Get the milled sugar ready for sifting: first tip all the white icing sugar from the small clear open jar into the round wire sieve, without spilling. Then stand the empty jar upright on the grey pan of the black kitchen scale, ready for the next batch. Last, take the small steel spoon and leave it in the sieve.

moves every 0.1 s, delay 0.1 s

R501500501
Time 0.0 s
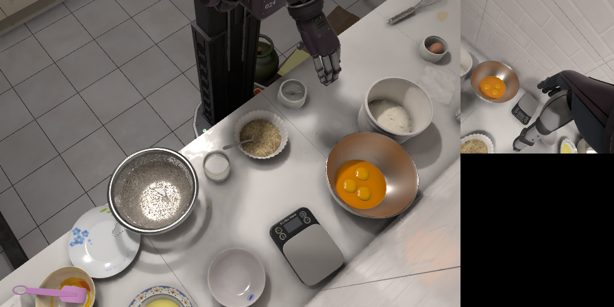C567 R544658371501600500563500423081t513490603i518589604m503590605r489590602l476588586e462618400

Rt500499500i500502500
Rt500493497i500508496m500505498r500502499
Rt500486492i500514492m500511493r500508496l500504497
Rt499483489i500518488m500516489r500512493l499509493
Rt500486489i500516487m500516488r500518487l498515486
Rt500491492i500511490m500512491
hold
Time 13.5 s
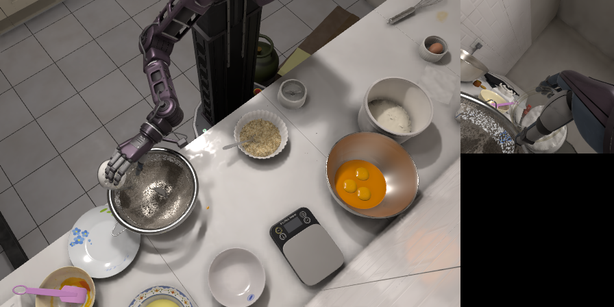C567 R431727331453569445459428445074t512495605i518580605m504584605r489583603l477578591e443720434

R509508499513502515500e496494487
R508508499513502515500e498496487
R508507499512501515500e505502489
R509506499513501514500e510507491
R509504499513501514500t500527502m499485500l500499500e513509491
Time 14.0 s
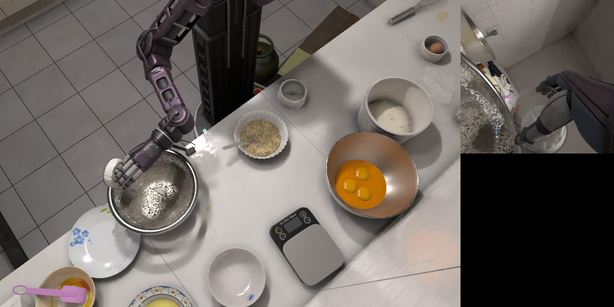C567 R434731331434564461476433430074t512495605i518580605m504584605r489583603l477578591e445720428

R509501498513501514500e514508490
R508499497513501514500e514508490
R508497497513501514500e515508490
R509495497512501514500t500531502i500482501m500488500r500498500l500498501e515508489
R510492498512502514500e515506489
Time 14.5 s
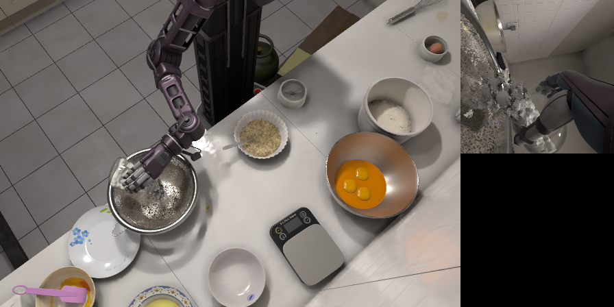C567 R437731330419554476489446416074t514495605i518580605m504584606r489583603l477576591e452725423

R510490498512502515500e516506489
R510489497512502515500e516506489
R510489497512502515500e516506489
R510489497512502515500e517505490
R510489498511502516500e517505492
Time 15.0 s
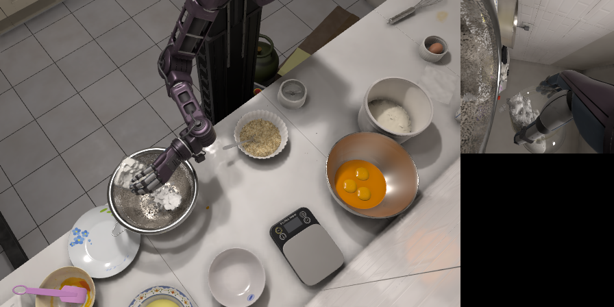C567 R442726328407535488498463407075t514495605i517580605m504584606r489583602l477576591e460728418

R510488498510502516500e516505493
R510487499509501517500e515505495
R510486499508500517500e513505497
R510485499507499518500e511504499
R509485499506498518500e509504501
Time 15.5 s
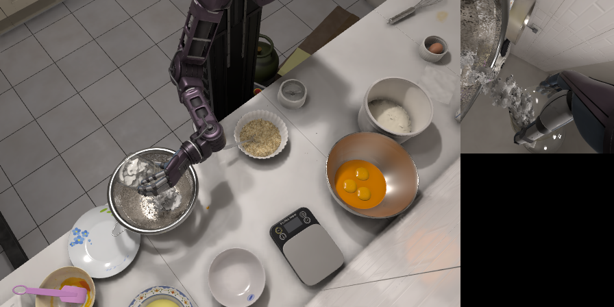C567 R446719327401508494504479402074t514496605i517580605m504584606r489583602l477576591e468730416

R508486500504498519500e506503503
R507486500503498519500e503503504
R505488501503498517500e497501504
R504489501503498514500e493498503
R502492501502498509500
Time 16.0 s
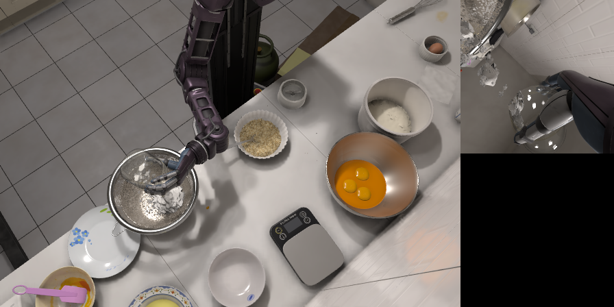C567 R449711327403478490512489401074t514496605i517580605m504584606r489584602l477576591e468731417

hold
R501499501500500501500
hold
hold
R501500500
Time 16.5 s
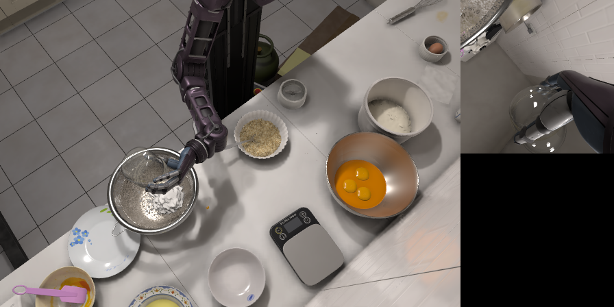C567 R449710327404473489514491401075t514496605i517580605m504585606r489584602l477576591e467731418

hold
hold
hold
R505501499497500493500
R510503497494499486500
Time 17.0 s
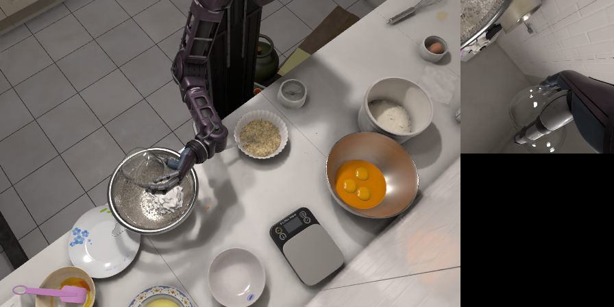C567 R449710327404474489514491401074t514496605i517580605m504585606r489584602l477576591e468731417

R515506495492499481500
R517507494491499478500
R517507494490499476500
R516507494489499475500
R516507494489499475500
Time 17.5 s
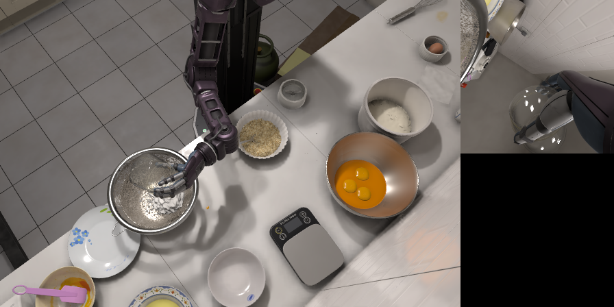C567 R457715324401508489509472404075t514496605i517580605m504585606r489584602l477576591e480733413

R516507494490499475500
R518507494490499474500
R521507493491499474500
R529506491493498474500
R535505488494498474500
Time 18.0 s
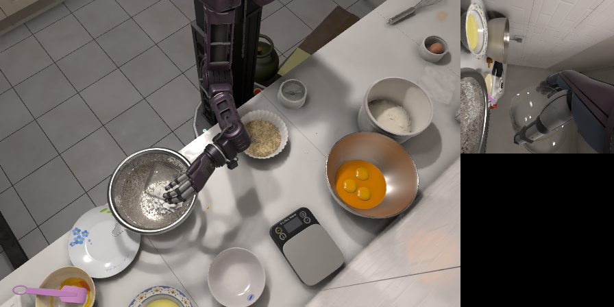C567 R466720320414548482493455411074t514496605i517580605m504585606r489583602l477576591e493732410

R539505487495498474500
R539506487496498474500
R539506487496497474500
R538505488495498473500
R537505488495498474500
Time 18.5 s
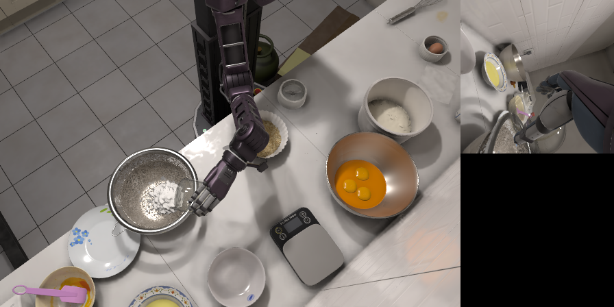C567 R486724312445579474476455414075t514496605i517580605m504585606r489583602l477576591e509728404

R539506488495498473500
R539506487496497474500
R538507487496498474500e515492494
R538508487495498474500e511493495
R540509487495498473500e502496495
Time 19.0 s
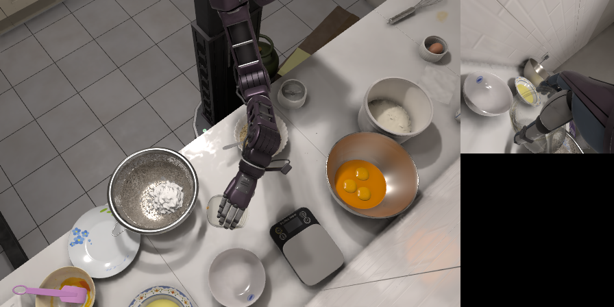C567 R505728306482593468461463416074t514496605i517580605m504585606r489583602l477576591e517724402

R543512486495497473500e493498494
R545514485495498474500e487500492
R546516484495498473500e485499491
R547516484495498473500e486497489
R547516484495497474500e488495488
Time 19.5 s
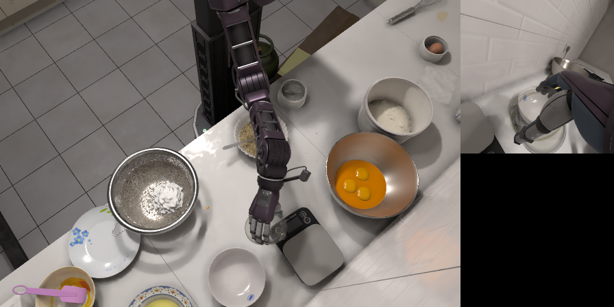C567 R531735296531586459449479417074t514496605i517580605m504585606r489584602l477576591e513722397

R547517485495497474500e492492486
R547517484495498473500e497488484
R544518484495498474500e507482483
R535523488496498479500
R524526492497499486500
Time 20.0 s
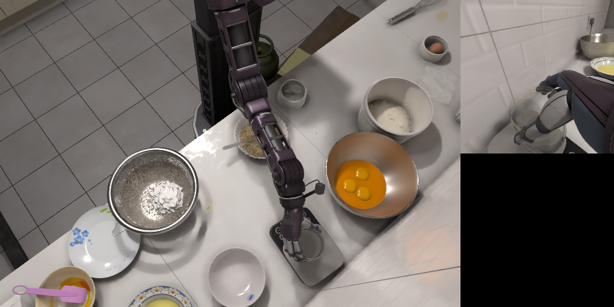C567 R553743288564563456446495416074t514496605i517580605m504585606r489584602l477576591e513717391

R512523497499500493500
R506515501
R501510503
R500506503
R500503502
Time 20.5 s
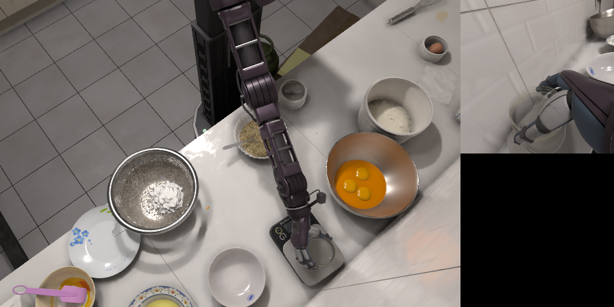C567 R560753286572553455447500415074t514496605i517580605m504585606r489584602l477576591e519708385

R500503502500499500500
hold
hold
hold
R500500501
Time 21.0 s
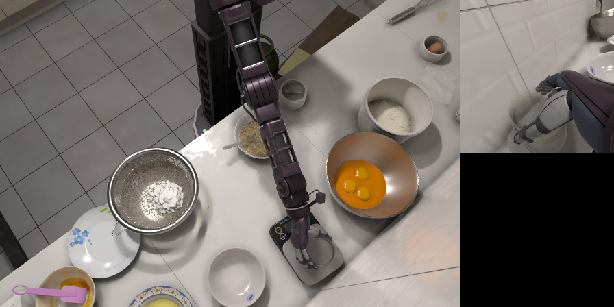C567 R560753286572553455447500415074t514496605i518580605m504585606r489584602l477577591e519707384

hold
hold
hold
R500499501
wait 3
Rt499521502i500487501m500491500l500498501
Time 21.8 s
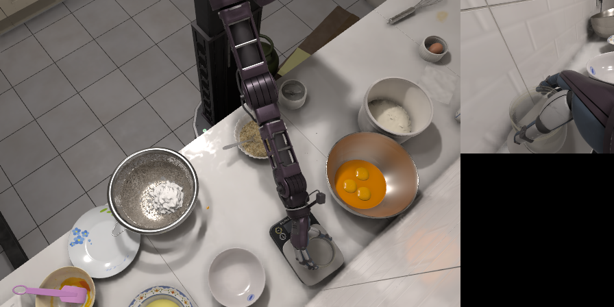C567 R560753286572553456447500415074t514496605i517580605m504585606r489584602l477577591e518708384

Rt500506501i500496501m500497500r500499500l500499500
Rt500499500i500501500m500501500r500501500l500501500
Rt500497499i500503500m500504500r500503500l500503499
Rt500496499i500505500m500506499r500505500l500503499
Rt499490495i500515495m499510495r500511496l498518489
Rt498488493i500515494l499516490
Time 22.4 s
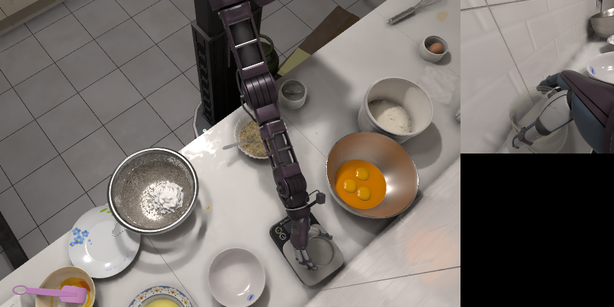C567 R560753286572553456447500415081t514490604i517586605m504589605r489588602l477579590e518708384

Rt498492495i500508496m499505497r500507497l499512492
Rt501498499l500505496
Rt501502501i500498501
Rt500502502
Rt501501501
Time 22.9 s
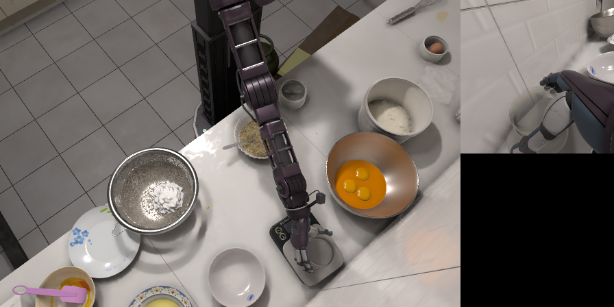C567 R560753286572553456447500415081t514483600i517596600m503596602r489596599l477591583e518708384

Rt499500500l499503498
hold
hold
Rt499500500
Rl500499500
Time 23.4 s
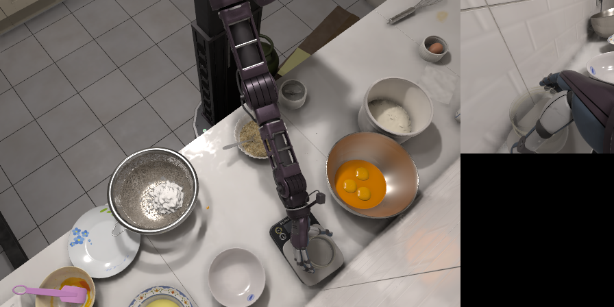C567 R560753286572553456447500415081t513483600i517595601m503596602r489596599l476594581e518708384

Rl500499500
hold
hold
hold
R491495508498500502500l500500501
R484490515496499504500
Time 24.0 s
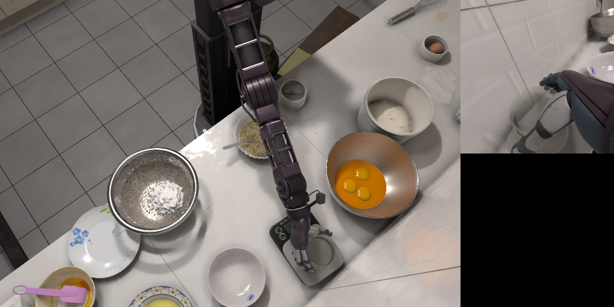C567 R560753286572553456447500415081t512483600i517595601m503596602r489596599l476593581e518708384

R479485525494498505500
R472479531491497507500
R470481536489496509500t500504501i500498501r500496502l500497502
R471486539487495511500t500513504i500494503m500497501
R473493540486495512500t500505503i500495503m500495503r500495503l500495503
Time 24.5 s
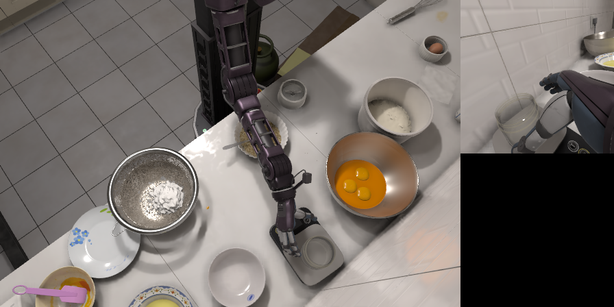C567 R547745299567555451452482414081t512485600i517595601m503596602r489594600l477592583e500730405

R474496539485495513500i500495503r500496502
R474497538485495513500t500499500i500496502m500496502r500496501l500497502
R474498538485495513500t500503501i500495502m500495501r500495501e464510536
R474498538486495512500t500504501i500495501m500495501r500494500l500499501
R475498538486495512500t500502501i500495501r500495500l500499501
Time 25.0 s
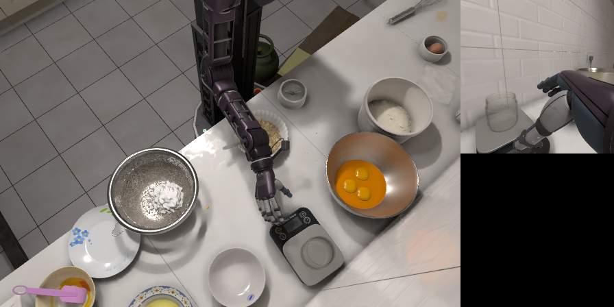C567 R533743318559556442467452419081t512491603i517587605m503589605r489588602l477587586e483737424

R475498538486495512500t500507501i500496500m500494500r500495500l500502499
R476498538486495513500i500496500m500495500r500496500
R476498537486495512500t500506500i500496500m500495500r500495500
R475498537486495512500t500504500i500496500m500495500r500495500
R475499537486495512500t500503500i500496500m500495500r500495500
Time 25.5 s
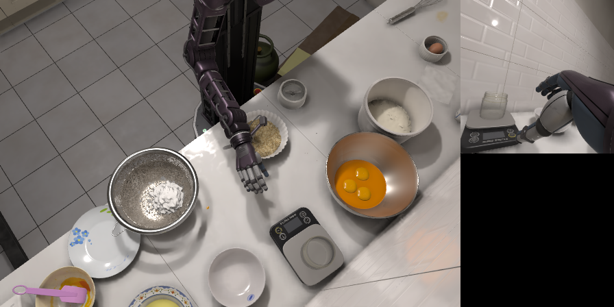C567 R520742337552553434486429431069t513499605i517580606m503582605r489580602l477589585e472736445

R475499537486495513500t500504500i500496500m500495500r500495500
R476499537486495512500t500504500i500496500m500495500r500495500
R476499538486495512500t500504500i500496500m500495500r500495500
R481499529489496510500t500504500i500496500m500495500
R491499515t500504500i500497500m500496500e490493511
